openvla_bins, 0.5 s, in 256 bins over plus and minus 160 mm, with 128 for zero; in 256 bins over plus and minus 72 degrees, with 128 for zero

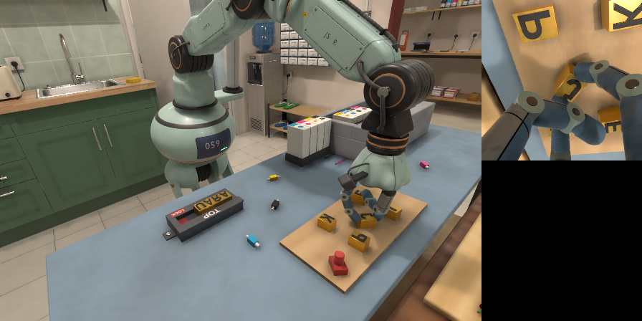R 253 113 488, 6 89 45, -1 -45 89, 33, tips 0 28 102, 20 10 147, -20 10 147. Base. Camera 371, -7 -89 -45

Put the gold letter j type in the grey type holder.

90 88 113 121 138 127 33 128 128 128 128 128 128 128 128 128 128 128 128
